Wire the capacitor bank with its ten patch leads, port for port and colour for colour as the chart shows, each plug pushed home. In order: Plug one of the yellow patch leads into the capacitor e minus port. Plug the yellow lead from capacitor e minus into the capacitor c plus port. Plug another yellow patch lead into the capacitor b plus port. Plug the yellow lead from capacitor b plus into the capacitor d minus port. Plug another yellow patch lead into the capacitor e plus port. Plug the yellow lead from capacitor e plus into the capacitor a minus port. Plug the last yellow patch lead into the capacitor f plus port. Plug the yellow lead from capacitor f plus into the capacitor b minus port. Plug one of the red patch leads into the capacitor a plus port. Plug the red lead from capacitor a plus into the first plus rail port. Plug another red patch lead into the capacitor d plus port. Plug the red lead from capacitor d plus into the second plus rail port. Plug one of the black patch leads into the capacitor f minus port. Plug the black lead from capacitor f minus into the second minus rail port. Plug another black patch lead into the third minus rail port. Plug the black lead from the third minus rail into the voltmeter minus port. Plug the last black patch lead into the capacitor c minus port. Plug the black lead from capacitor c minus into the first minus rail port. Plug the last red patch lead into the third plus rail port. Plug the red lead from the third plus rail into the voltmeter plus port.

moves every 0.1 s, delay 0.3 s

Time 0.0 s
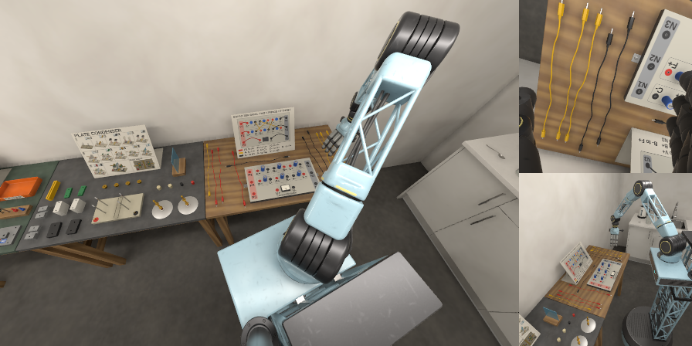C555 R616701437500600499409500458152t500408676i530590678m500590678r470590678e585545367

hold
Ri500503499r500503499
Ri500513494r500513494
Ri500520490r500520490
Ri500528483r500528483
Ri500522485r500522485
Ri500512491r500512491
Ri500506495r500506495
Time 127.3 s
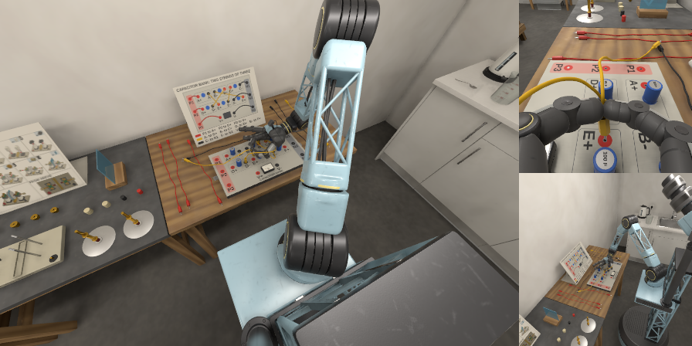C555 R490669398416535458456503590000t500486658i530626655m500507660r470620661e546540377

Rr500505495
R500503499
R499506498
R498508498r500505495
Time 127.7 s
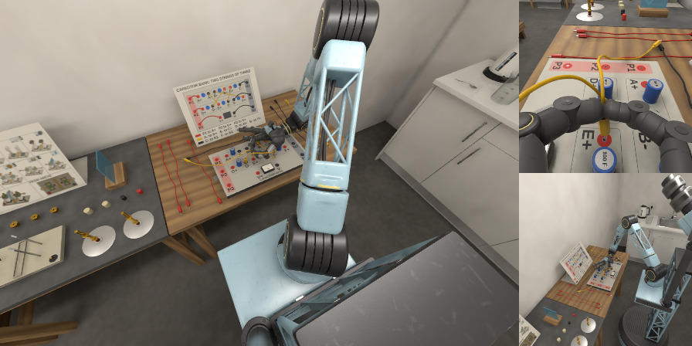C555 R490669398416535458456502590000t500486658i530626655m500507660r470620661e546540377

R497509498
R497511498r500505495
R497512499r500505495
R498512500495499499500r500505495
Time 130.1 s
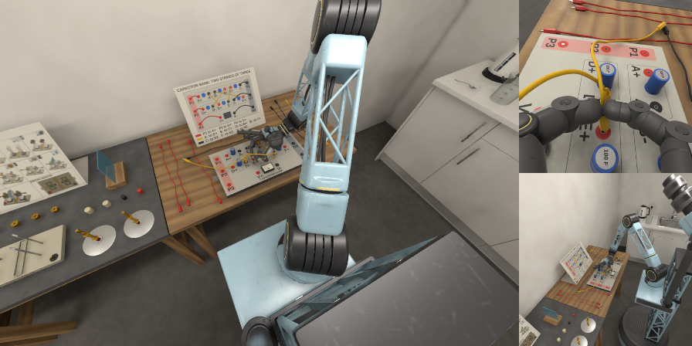C555 R490674398421549464456493589000t500485657i530626655m500507661r470629653e543535374

R505514507
R503512506
R501513505
R500514504
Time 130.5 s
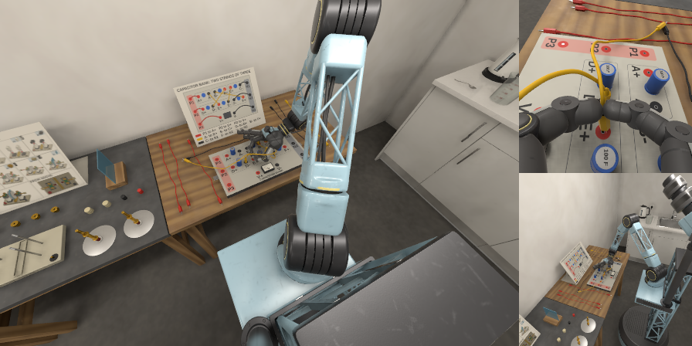C555 R490674398421550464456493589000t500485657i530626655m500507661r470628654e543535374

R502515505
R504514507r500498502
R502506501r500493506
Rr500490509
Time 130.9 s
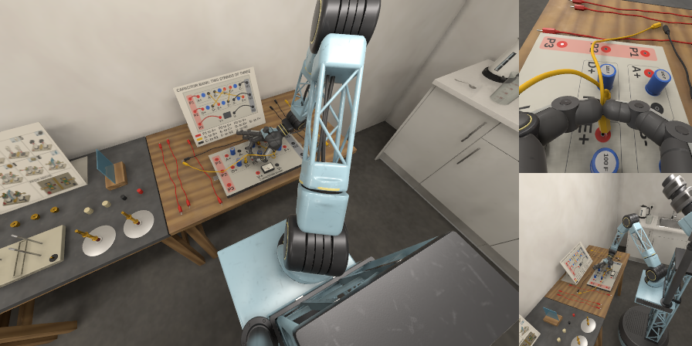C555 R489676398421551465456493589000t500486658i530626655m500506660r470629653e543535374

Rr500487511
Rr500492507
R502504501r500495505e498505505
R502499500
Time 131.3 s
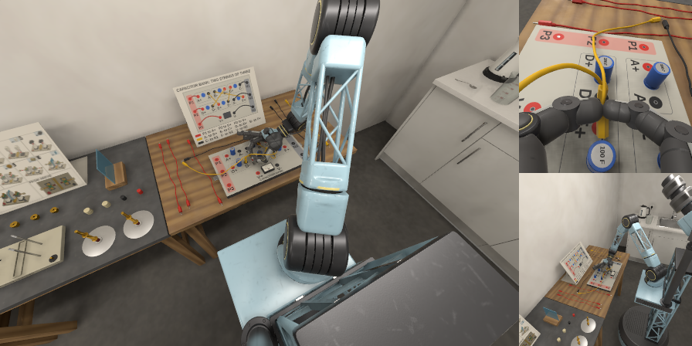C555 R489677398421551466456492589000t500486658i530626655m500506661r470626655e543536374

R500494501
R498487503497499502500
R496483506495500503500r500502498
R496484512491500505500r500505496
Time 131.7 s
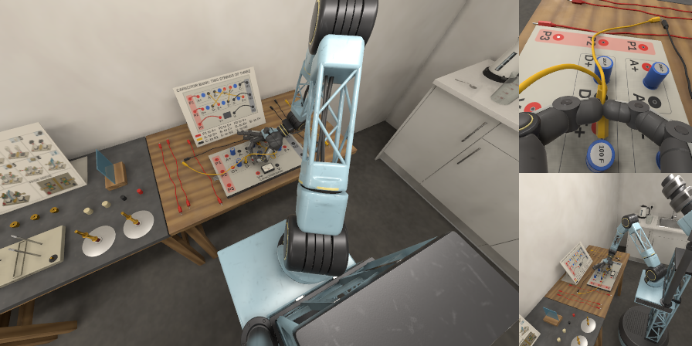C556 R489676398421551466456492590000t500486658i530626655m500507661r470625657e542536373

R497488516489500507500r500504496
R498492515490500507500r500501499
R498495511493500505500r500501499
R499498505496500503500r500504496
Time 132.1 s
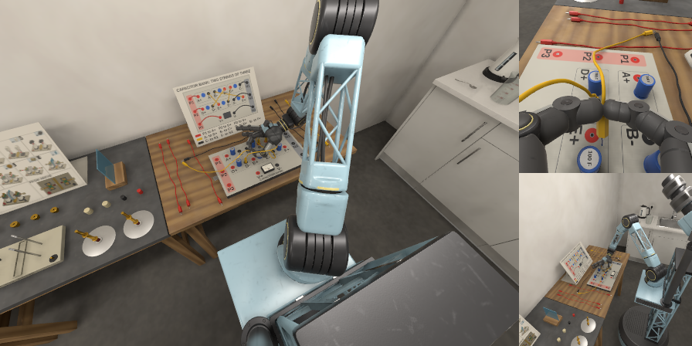C555 R488670402419544461456498590000t500486658i530626655m500507661r470627655e543536374

hold
R500500500
hold
hold
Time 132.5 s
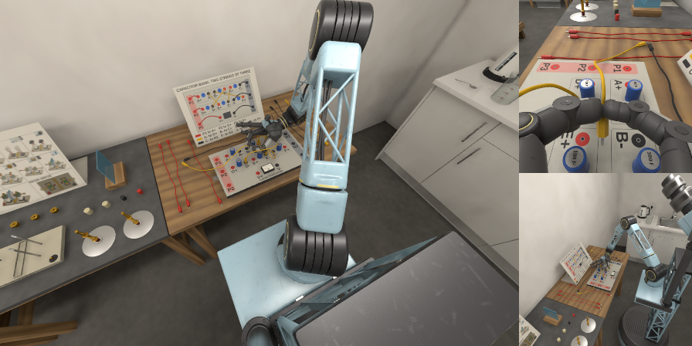C555 R487668405417535457456504590000t500486658i530626655m500507661r470625656e544542378

hold
R501502493501500501500
R502504486503500502500
R504505482504500502500
R506505482504500502500
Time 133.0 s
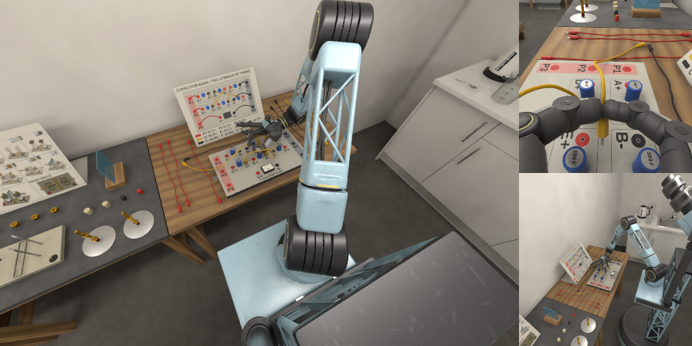C555 R487668405417535458456503590000t500486658i530626655m500507661r470626656e545542378

R508503489
R509501498501500501500
R509501504
R509501504e500503502
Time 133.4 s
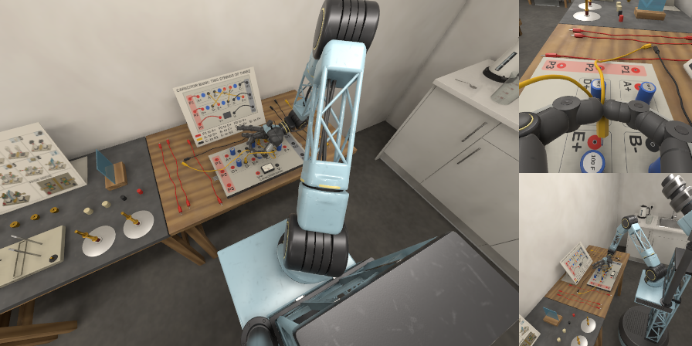C555 R489669399416535459456498590000t500486658i530626655m500507661r470626656e547541377

R509500504
R509500504
R508500504
R506500503
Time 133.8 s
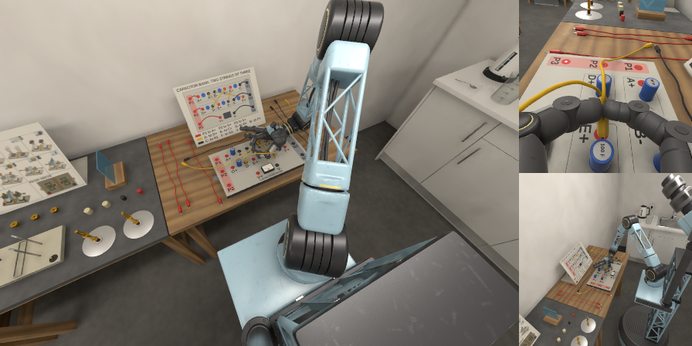C555 R492670399415534460456496590000t500486658i530626655m500507661r470626656e549541377

R500500501
R493499499
R488498505499500499500
R486499512498500499500
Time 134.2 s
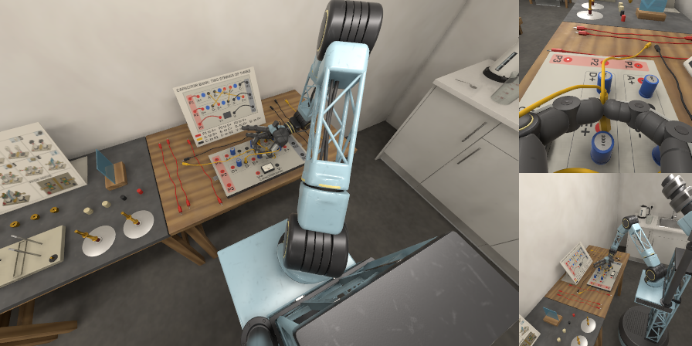C555 R494670400415534459455496589000t500486658i530626655m500507662r470625656e549542378

R487500516
R489500514499500500500
R493499509
hold
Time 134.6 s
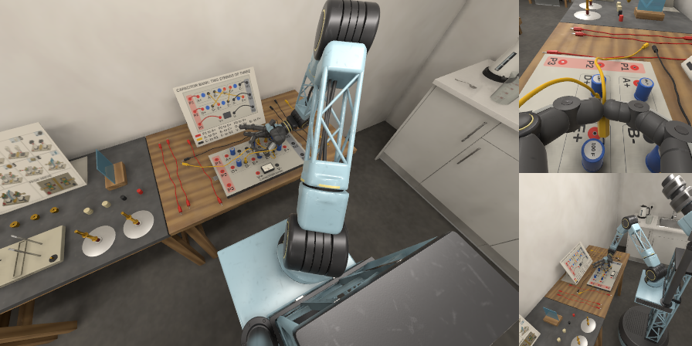C555 R490669403416535459456498590000t500486658i530626655m500507661r470626656e547542378

hold
hold
hold
R502500493
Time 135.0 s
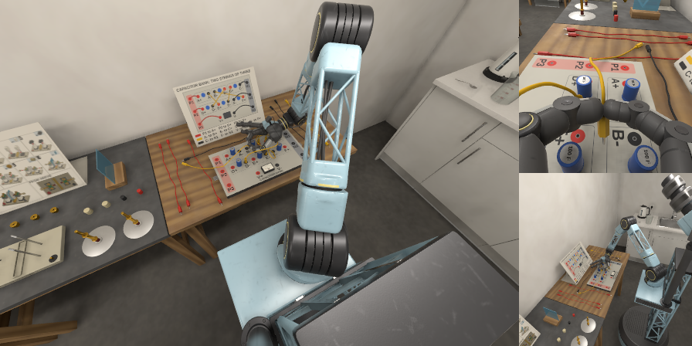C555 R487669406416534459455499589000t500486658i530626655m500507661r470626656e546543379

R504500485500500501500
R506500478501500502500
R505502477501500502500
R502506484
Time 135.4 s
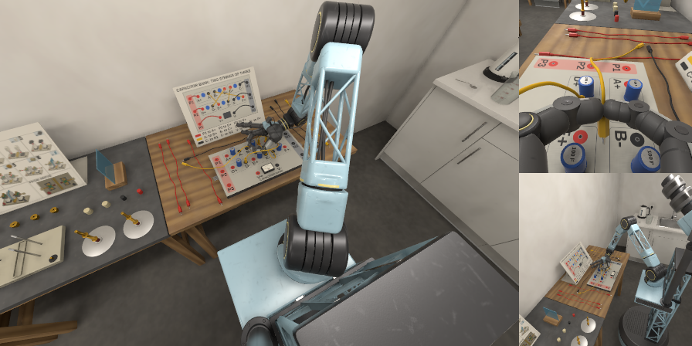C556 R488669404416534459455498590000t500486658i530626655m500507661r470626656e546543379

R498509492
R498507498
hold
Rr500505495
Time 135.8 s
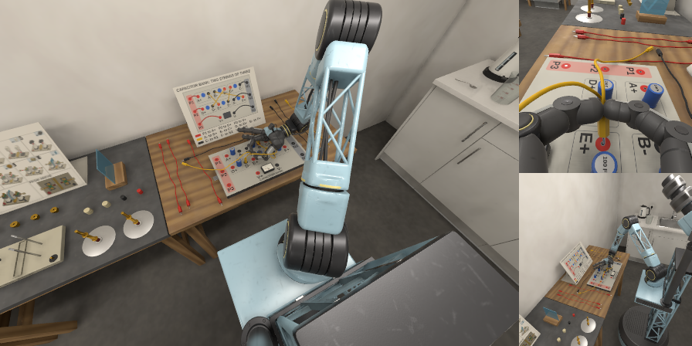C555 R489671397415533459456496590000t500486658i530626655m500507661r470626656e548541378

hold
Rr500505495
hold
Rr500501499
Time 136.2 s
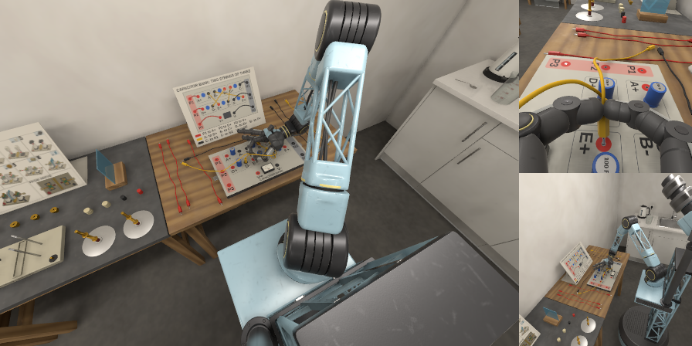C555 R489672396415533459456496590000t500486658i530626655m500507661r470628653e548542378

R500501499502500500500
R499504495509501501500
R498506493512501501500e501492494
R498506495508500500500r500495505
R497506499503500500500
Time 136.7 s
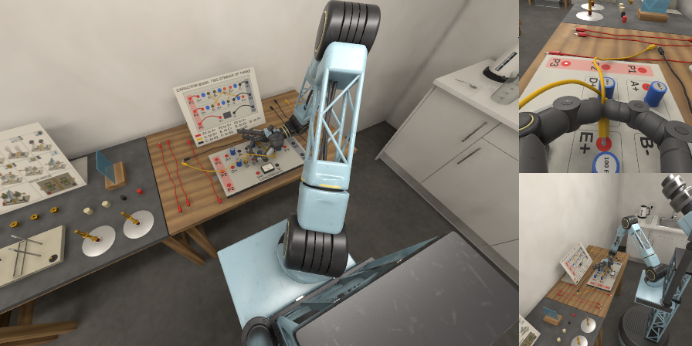C555 R489672396415534460456493589000t500486658i530626655m500507661r470632650e549541377

R498506500
R499504500
R499504500r500498502
R500504501r500497503
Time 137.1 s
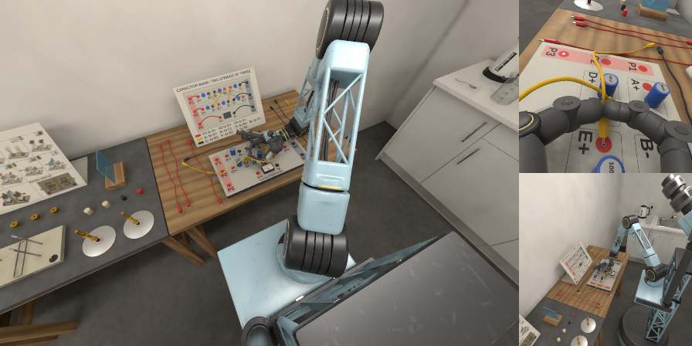C555 R488675395414537464456484588000t500486658i530626655m500507661r470628654e549541377

hold
Rr500497502
R500503500r500497503
Rr500497503
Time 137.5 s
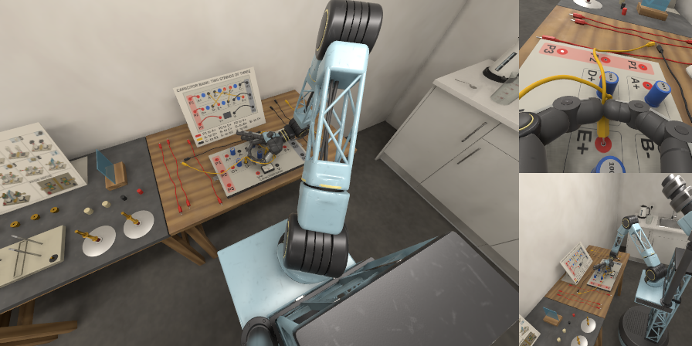C555 R487676395414537465456483588000t500486658i530626655m500507661r470628654e549542378

Rr500498502
hold
Rr500499501
hold
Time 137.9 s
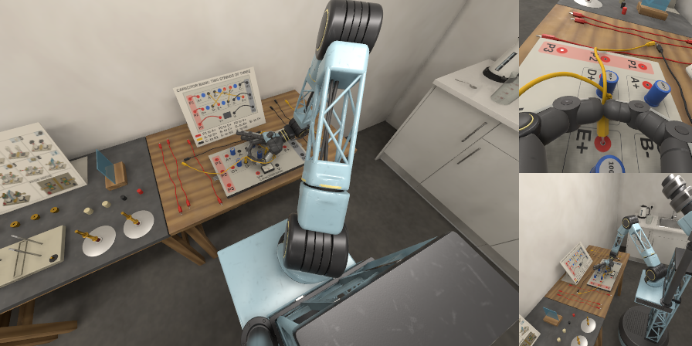C555 R487676395414538465456482588000t500486658i530626655m500507661r470627654e549541378

R501502501498500499500
R503501503498500497500
R505501505499501494500
R507501508500501493500
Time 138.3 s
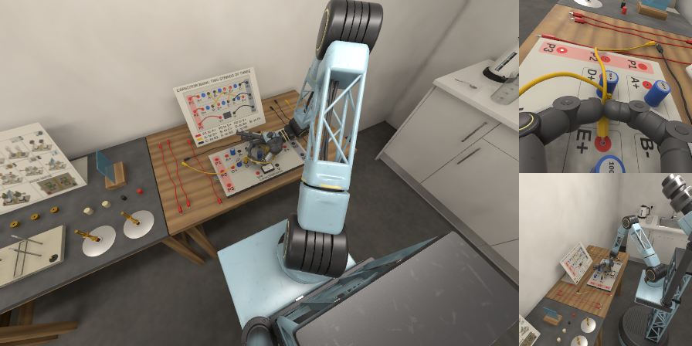C555 R487676395414538465456482588000t500486658i530626655m500507661r470628653e549541377

R509503510500502493500
R511506512501502493500r500501499
R512509512501501494500r500499500
R511512510
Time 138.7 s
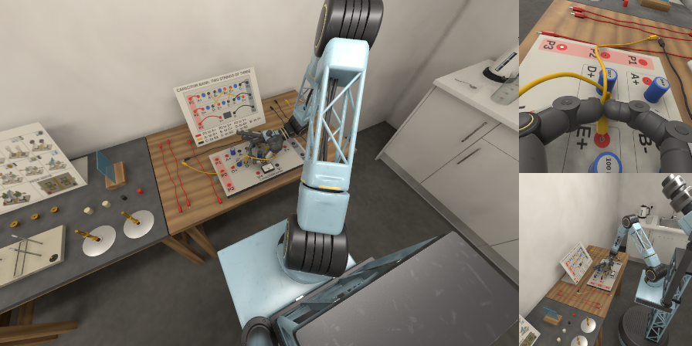C555 R489675396417543466456485588000t500486659i530626655m500507661r470627655e547538376

R509515509
R503515504r500501499
R498510500501500499500
R500510500r500499501
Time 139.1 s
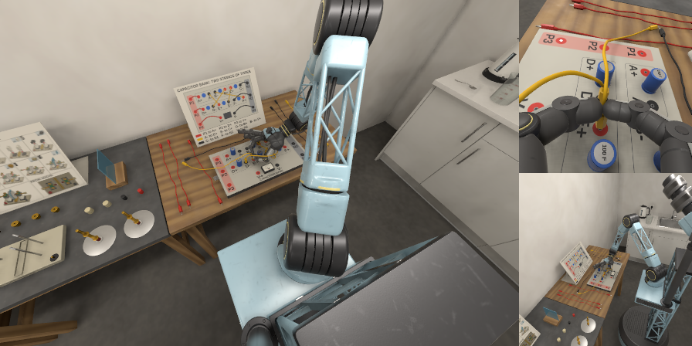C555 R491676399419549467456488589000t500485658i530626655m500507660r470625656e545537375

R501510501r500499501
R500510503r500500501
R500510504r500500501
R500510503r500500501
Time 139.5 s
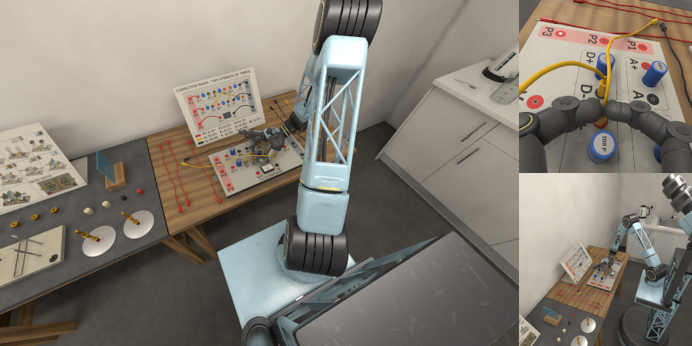C555 R491677399420550467456487589000t500485658i530626655m500508660r470626655e545537374

R501510502
hold
hold
R500508502t500501500i500499501m500505500r500497503
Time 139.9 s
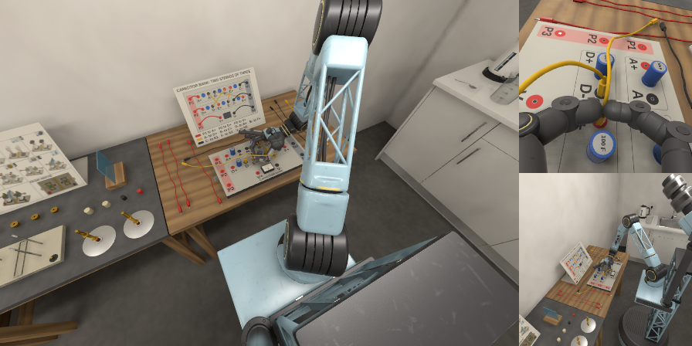C555 R491677400420550467456487589000t500485658i530626655m500508660r470628654e545536374

R499505502t500497500m500510500
R499504502t500492500m500515500r500496503
R500502501t500491500i500499501m500515500r500497503
R501500501t500491501m500505501r500498502
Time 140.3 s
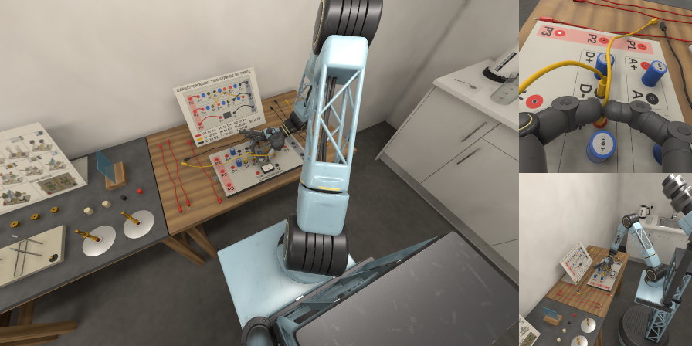C555 R491677399420551468456487589003t500485658i530626656m500511659r470626655e545536374

R503497501m500499500
R508492505t500499501r500499501
R514489509t500502500
R516486514500501498500m500499500r500500499
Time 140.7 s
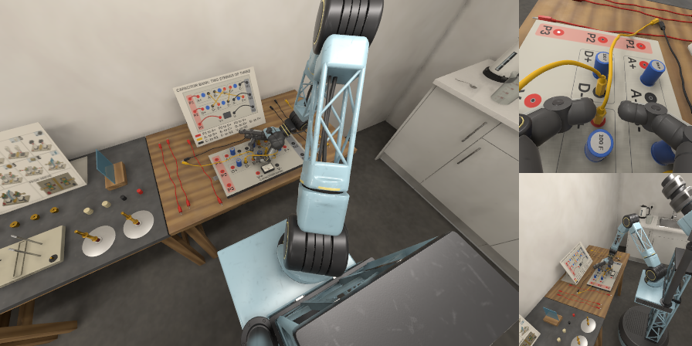C555 R491676400420551468456487589022t500477658i530625657m500523660r470624658e545536373

R512486516502501494500r500501498
R503487518505502488500t500501500r500502498
R497488520508502482500r500503497
R493483517510501478500r500503497
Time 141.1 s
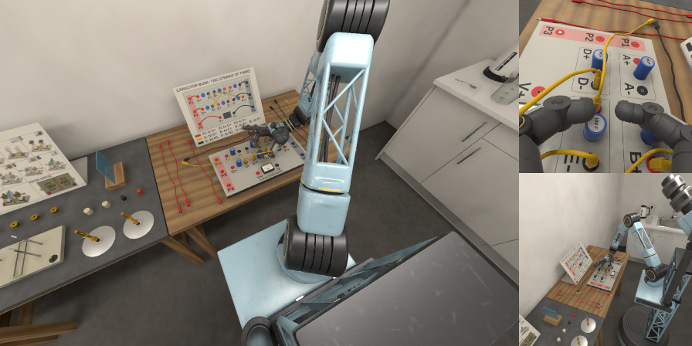C556 R497672404421552468456488589019t500478658i530625657m500520660r470622660e546534371

R492477512512501475500r500505496
R493472507513500475500r500505496
R494468502514499475500e472463442
R494466499514497476500r500504497e481467441
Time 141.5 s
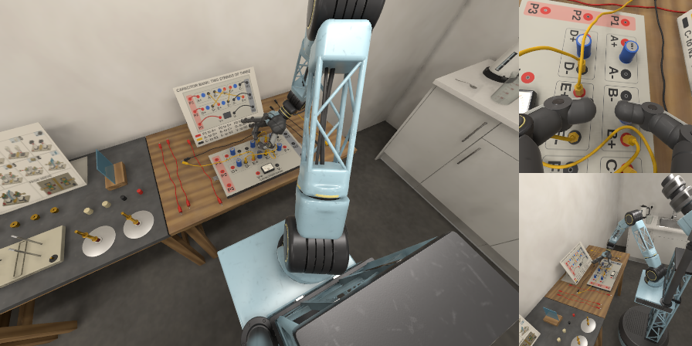C556 R496666411437574477455490589019t500478658i530625657m500520660r470619662e537523361

R492464496513494478500e483473444
R490464494512491480500
R488466492509487484500
R488469491506484488500
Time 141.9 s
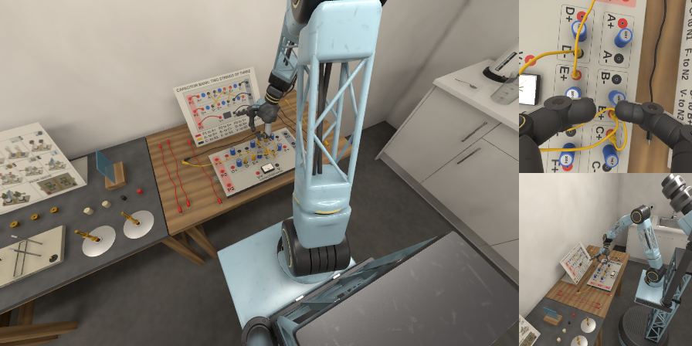C555 R495653413466594492449489586018t500478658i530625657m500520660r470624657e525508339

R490477493503486492500
R493485495501490495500
R497492497
hold
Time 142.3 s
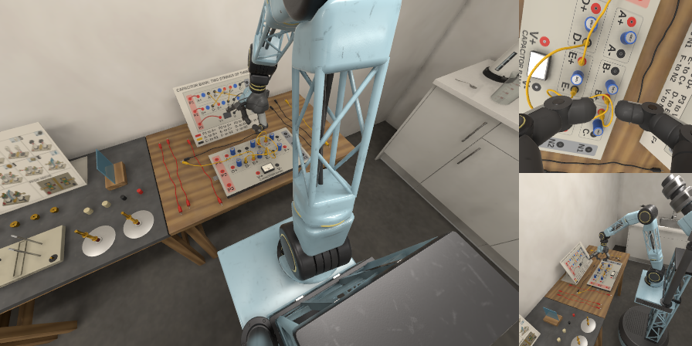C555 R490638410487599499431492572018t500478658i530625657m500520660r470624658e520501320

R500501500500500500500
hold
hold
R496498499500496500500
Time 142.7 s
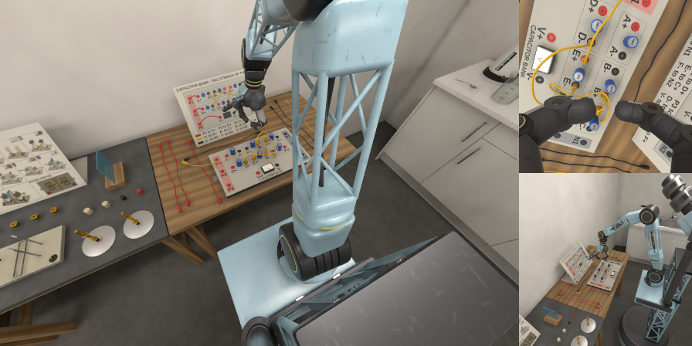C555 R489636409489599499428493569018t500478658i530625657m500520660r470624658e520500318

R490496498501491499500
R481497496502484498500
R471500495502478498500
R459507495503472498500
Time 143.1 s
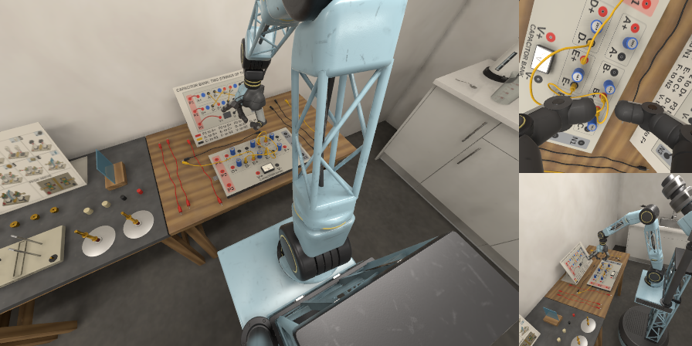C555 R488636409489599498425493566018t500478658i530625657m500520660r470624658e520500318

R449515494504467499500
R443523491505464499500
R441528490505464499500
R440531491505464500500
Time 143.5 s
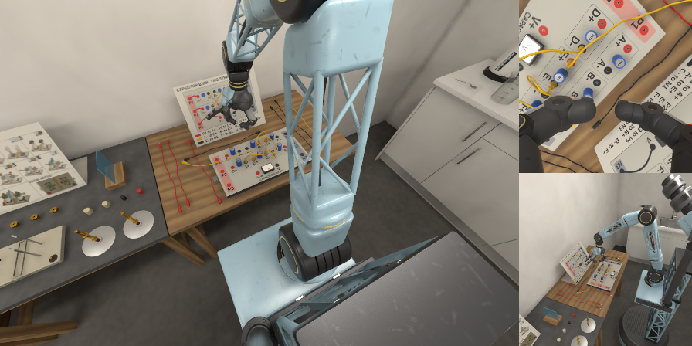C555 R474637407493600499407493536018t500478658i530625657m500520660r470624658e517501319

R440532491506464501500
R443533491506465502500
R445533490505465503500
R448533491504464504500
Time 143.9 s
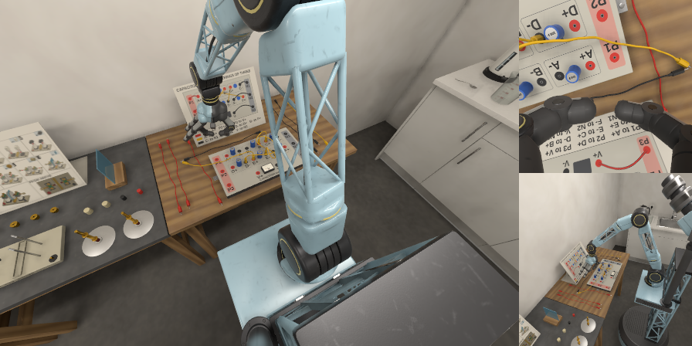C555 R447651403493600502403494477018t500478658i530625657m500520660r470624658e505507330

R451531492504464504500
R456528492504465505500
R461524492503466505500
R470519493502469505500
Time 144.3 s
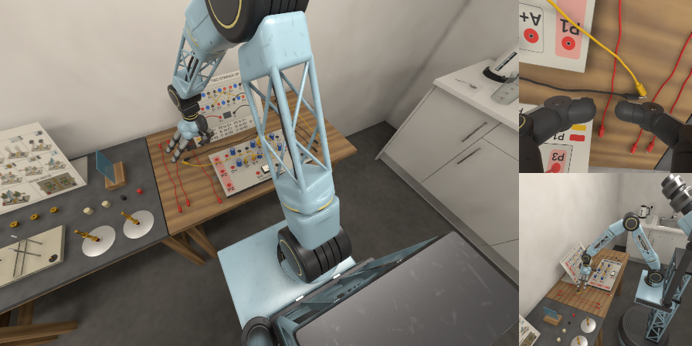C555 R427663399489599503423494436018t500478658i530625657m500520660r470624658e498514339

R477514495502474504500
R485509496501481503500
R490505497500488503500
R496503499500494502500
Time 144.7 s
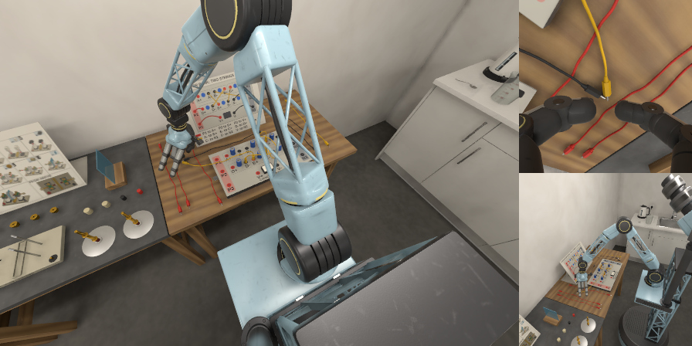C556 R412673396483598500461493408018t500478658i530625657m500520660r470624658e494523351

R500501500
hold
hold
R503506500500502500500
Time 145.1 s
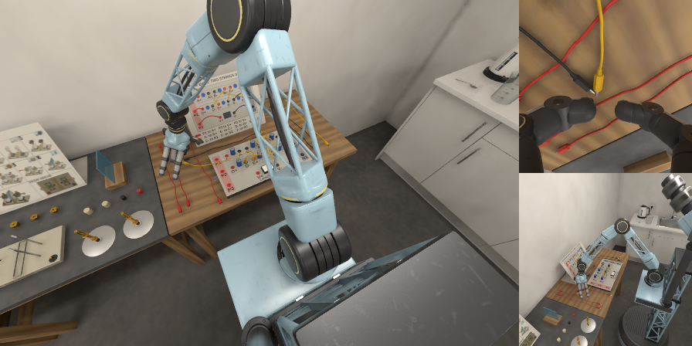C555 R408675395480598498477493403018t500478658i530625657m500520660r470624658e495527356

R505514500500504500500
R507524500500505500500
R509531501500506500500
R507531500e486511506
